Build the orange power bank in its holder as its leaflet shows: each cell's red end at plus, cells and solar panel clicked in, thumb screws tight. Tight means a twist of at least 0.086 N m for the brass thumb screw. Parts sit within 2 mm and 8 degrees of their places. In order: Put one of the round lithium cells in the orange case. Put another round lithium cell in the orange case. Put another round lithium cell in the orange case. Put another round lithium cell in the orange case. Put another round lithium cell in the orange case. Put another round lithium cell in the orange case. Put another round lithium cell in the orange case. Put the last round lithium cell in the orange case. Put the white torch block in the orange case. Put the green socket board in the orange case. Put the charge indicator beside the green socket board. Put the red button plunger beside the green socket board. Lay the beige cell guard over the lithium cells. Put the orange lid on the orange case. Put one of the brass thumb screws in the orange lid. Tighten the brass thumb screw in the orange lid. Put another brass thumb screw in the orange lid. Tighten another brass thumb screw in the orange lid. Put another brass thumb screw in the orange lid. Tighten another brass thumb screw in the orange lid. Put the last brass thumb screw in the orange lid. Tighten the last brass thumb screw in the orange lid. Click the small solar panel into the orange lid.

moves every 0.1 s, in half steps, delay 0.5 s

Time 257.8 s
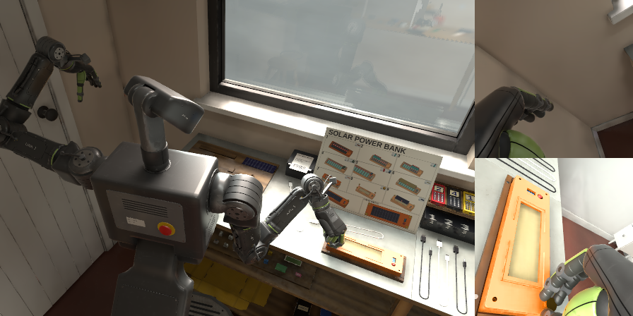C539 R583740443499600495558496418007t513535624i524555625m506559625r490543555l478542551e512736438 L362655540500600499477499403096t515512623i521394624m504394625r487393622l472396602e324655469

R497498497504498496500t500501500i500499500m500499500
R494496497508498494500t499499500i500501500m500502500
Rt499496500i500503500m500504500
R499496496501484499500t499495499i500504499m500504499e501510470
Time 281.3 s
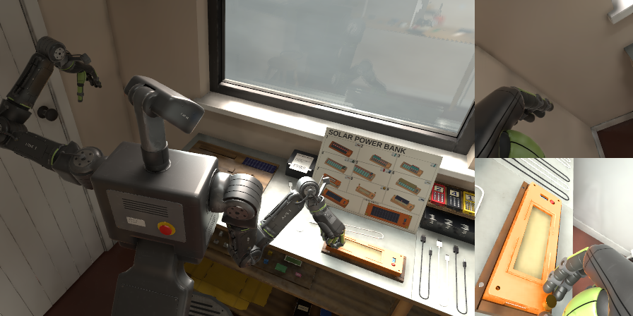C539 R582741443502600499590498456021t515530624i523566626m506566625r490542560l478540554e507740422 L362655540500600499477499403096t515512623i521394624m504394625r487393622l472396602e324655469

R504498496501390499500
R506498497501386499500r500499501
R507498499501384499500l500500501e580454433
R507498499501386501500r500499501
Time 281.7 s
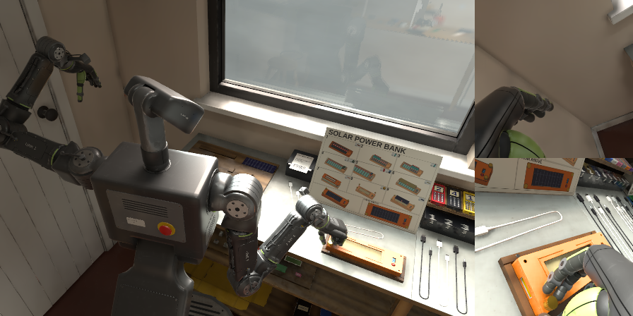C539 R582741442502600500593498536020t515529625i524564625m506565625r490542564l478539558e509739399 L362655539500600499477499403096t515512623i521394624m504394625r487393622l472396602e324655469

R506498500501386501500r500499501e596452476
R504498501501386499500e603438478
R504498501501386499500e611416475
R504498501500386500500e617394480
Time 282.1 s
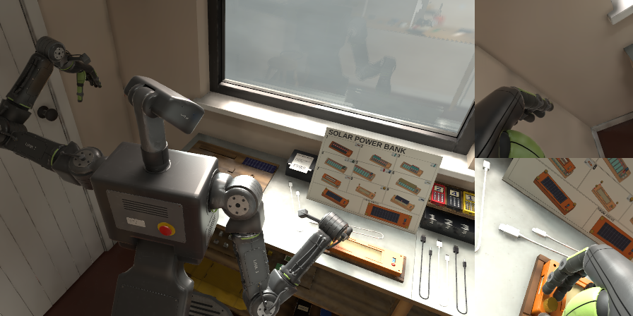C539 R582741442501600501536499593020t515529625i523564625m506565625r490541565l479539559e523731380 L362655539500600499477499403096t515512623i521394624m504394625r487393622l472396602e324655469

R504496501501386501500e619380499
R503498503499388501500e611376521
R501498504500388500500e599376544
R500498503500388500500e581392563
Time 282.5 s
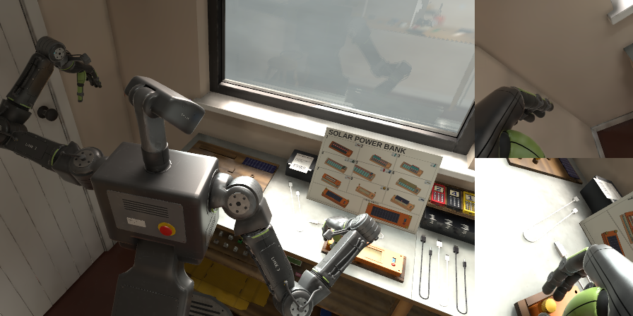C539 R582741442499600501453499588020t515529625i523564625m506565625r490540566l478539560e545717374 L363655539500600499477499403096t515512623i521394624m504394625r487393622l472396602e324655469

R499498501500392500500
R500498503501398501500e549418570
R497498503501410501500e540404567
R499498499500428500500e532378570
